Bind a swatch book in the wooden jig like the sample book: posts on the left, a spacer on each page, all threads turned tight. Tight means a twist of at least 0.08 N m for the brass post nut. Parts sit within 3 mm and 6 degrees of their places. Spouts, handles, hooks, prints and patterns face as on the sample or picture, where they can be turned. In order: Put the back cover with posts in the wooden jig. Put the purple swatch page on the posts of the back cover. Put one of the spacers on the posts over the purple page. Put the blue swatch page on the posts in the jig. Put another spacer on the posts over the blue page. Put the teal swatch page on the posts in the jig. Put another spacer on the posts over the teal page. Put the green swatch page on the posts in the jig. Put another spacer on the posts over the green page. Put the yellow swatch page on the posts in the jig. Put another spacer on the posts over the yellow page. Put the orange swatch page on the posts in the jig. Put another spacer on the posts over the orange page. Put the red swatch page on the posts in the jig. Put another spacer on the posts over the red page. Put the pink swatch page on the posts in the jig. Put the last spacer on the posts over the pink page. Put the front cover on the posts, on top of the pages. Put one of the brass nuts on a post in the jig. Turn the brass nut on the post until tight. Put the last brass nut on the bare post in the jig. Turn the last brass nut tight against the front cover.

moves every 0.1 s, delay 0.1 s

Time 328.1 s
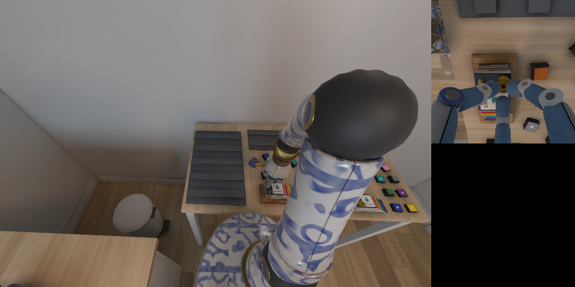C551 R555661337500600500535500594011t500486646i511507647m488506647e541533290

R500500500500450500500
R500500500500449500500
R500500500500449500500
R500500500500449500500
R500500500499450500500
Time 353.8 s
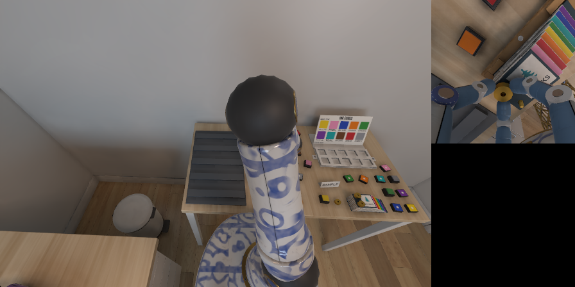C551 R555667337500600499521499402021t500481646i517508645m486509645e519541301

R500500500500492500500
R501500500500492500500m500500499
R501500500500493500500
R501499501i500499501m501500499
R501498501
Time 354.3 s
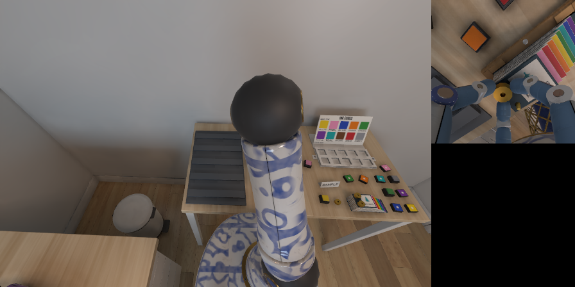C551 R556667337500600499533499406021t500481645i517508645m485509645e520541301

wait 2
Rt500497501i499502501m497501502
Rt500499501i498501500m498500501
Rt500504499i492497497m505496498
Rt500510496i487493493m511493494
Rt500511495i486492492m514492493
Rt500510495
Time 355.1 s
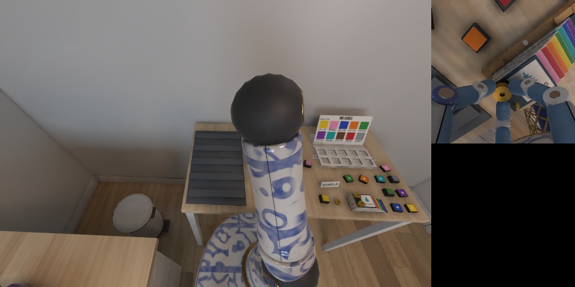C551 R556667337500600499533499406017t500482645i513507645m486508645e520541300

Ri487493493
Rt500511495
Ri486492492m512492493
R500501500m513492493
Rt500511495i485492492
R500501499i485492491m514491492
Rt500513494i484491490m515490491
R500501500t500514493i483490489m516489490
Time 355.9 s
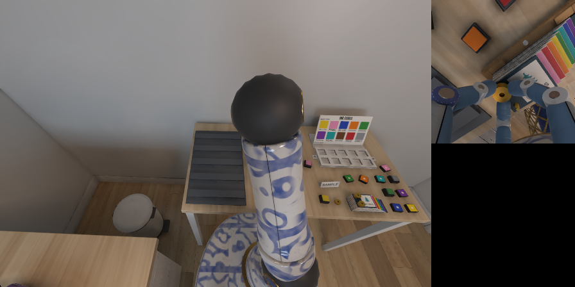C551 R556667337500600500533500406016t500483645i513507645m486508644e520541301

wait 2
R500501500500504500500
R500502500500509500500
R500502500500511500500
R500502500500512500500
R501503500500512500500
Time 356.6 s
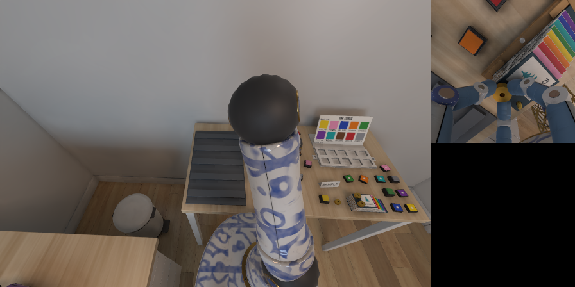C551 R556667337500600500518500402016t500483645i514506645m487509644e519541301

R501502500500512500500
R501502500500510500500i481493490m514487491
R501503499500507500500
R501503499500504500500
R500502499500504500500i481495490m515487490
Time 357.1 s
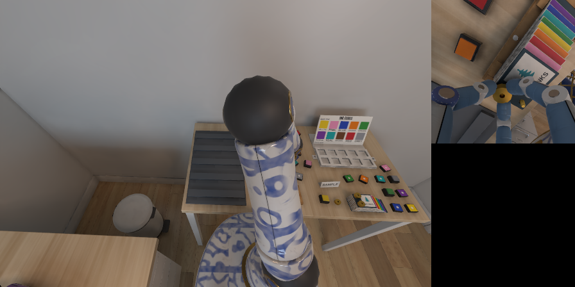C551 R556667337500600500503500400016t500483645i514504644m486509645e517542302

R500502500500504500500
R499502500499504500500
R499503500499507500500i482497491
R500503500500510500500
R500502500500512500500
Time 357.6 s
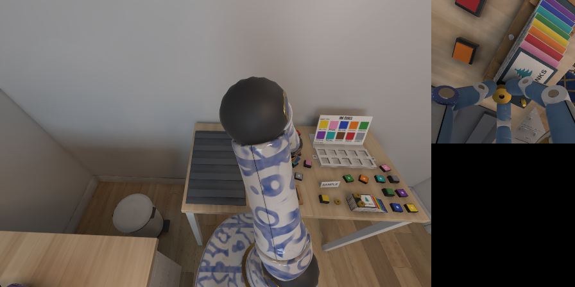C551 R556667337500600500492500400015t500483645i514504644m487509644e516543303

R500502500500512500500i481498491m514485489
R499502500500512500500
R499503500500512500500i480500491m513483489
R500503500500509500500
R500500500500499500500i480503492
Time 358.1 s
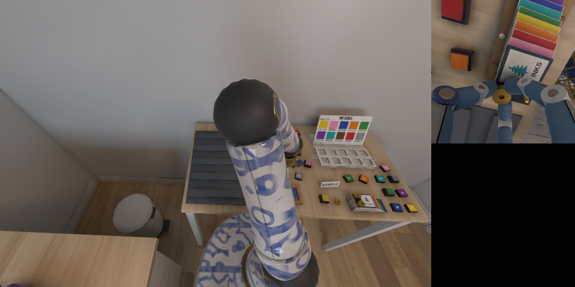C551 R556667337500600500472500404015t500483645i514502643m487510644e514544304

hold
Ri480504492m513481489
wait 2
Rt500512494i483503493m512484491
Rt500505498i493500498m505493497
Rt500499500i500499500m500501500
Rt500499500i501500500m499500500
hold
R500497500
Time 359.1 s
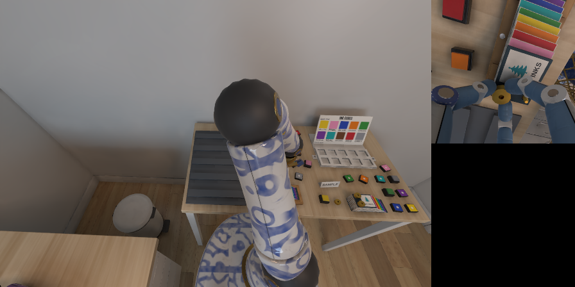C551 R556667337500600500475499403019t500481645i515503644m485512645e514544303

R500493500i499501500
R500489500
R500486500500499500500
R500490500500482500500t500499500i502503500
R500497500500461500500t500498501i503505502m498500501
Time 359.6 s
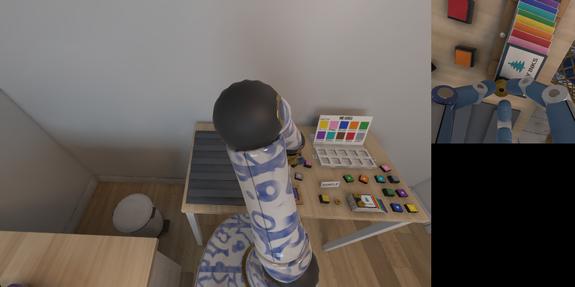C551 R556662337500600500480500402018t500482645i514504644m485511645e515541298

R501500500500451500500t500497501i504505502
R500500500500448500500t500498501i503504502m497500502
R500500500500448500500
R500500501500448501500t500499501
R500500500500449501500m499500500
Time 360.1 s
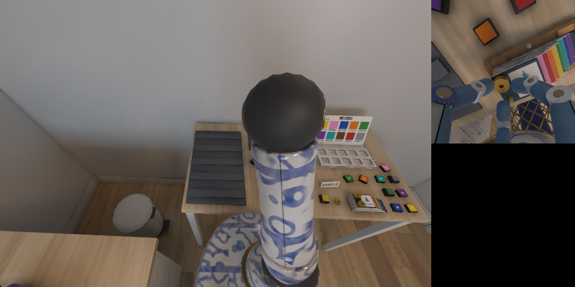C551 R556662337500600499568500427026t500479646i518510646m482511647e526537295

R500500500500449500500
R500499500500449500500
R500499500500449501500
R500500500500448501500
R500500500500448500500
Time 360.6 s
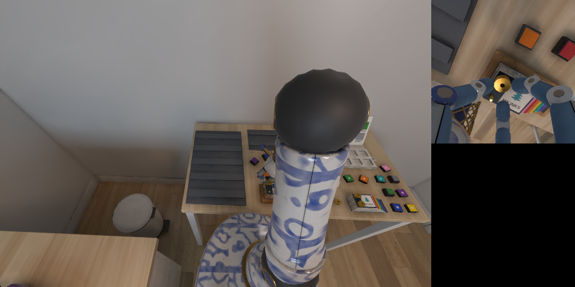C551 R556662337500600499598501517026t500478647i518510646m481511646e534535293

R500500500500448500500
R500500499500450501500
R500500500500467501500
R500500500500487500500
hold
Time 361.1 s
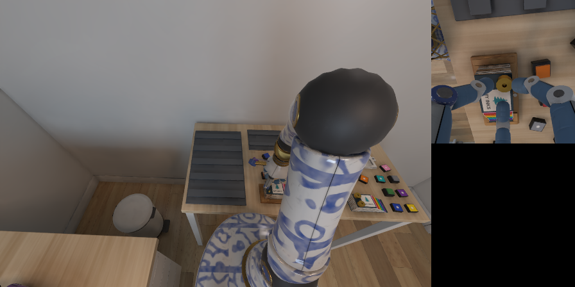C551 R556662337500600499556501583026t500478647i518510646m481511646e538534292

hold
R507496499500499500500
R515493497500496500500
R525497495500491500500
R533502493499486499500
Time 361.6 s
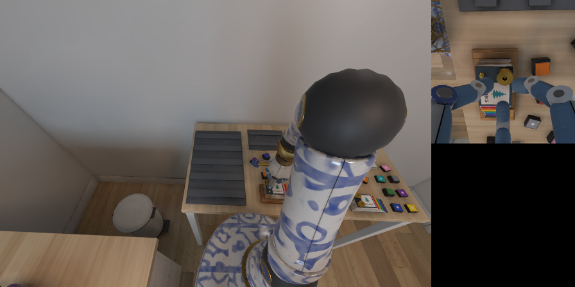C551 R560660336500600500551500586026t500478647i518510646m481511646e540534291

R536504493499483499500
R536504493499482499500
R536504492499482499500
R536504492499482498500
R536504493499482498500
